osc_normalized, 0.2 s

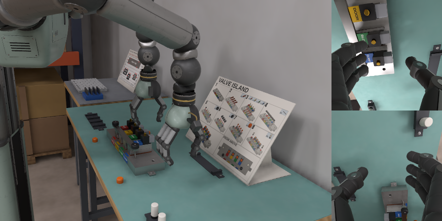R 521 -357 156, 0 0 -100, -95 -32 0, 64, tips 0 -41 145, 23 40 146, 0 40 147, -23 40 146. L 442 -53 147, 0 1 -100, 99 15 1, 65, tips 0 41 145, 23 -39 147, 0 -41 147, -23 -39 147. Base. Camera 399 -1098 534, 10 94 -32, 100 -9 4

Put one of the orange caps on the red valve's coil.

[0.000, 0.000, 0.000, 0.000, 0.000, 0.000, -0.02, 0.000, 0.000, 0.000, 0.000, 0.000, 0.000, 0.000, 0.000, 0.000, 0.000, 0.000, 0.000, -0.001, 0.309, -0.003, 0.003, 0.009, -0.462, -0.02, 0.000, 0.000, 0.000, 0.000, 0.000, 0.000, 0.000, 0.000, 0.000, 0.000, 0.000, 0.000, 0.000, 0.000, 0.000]
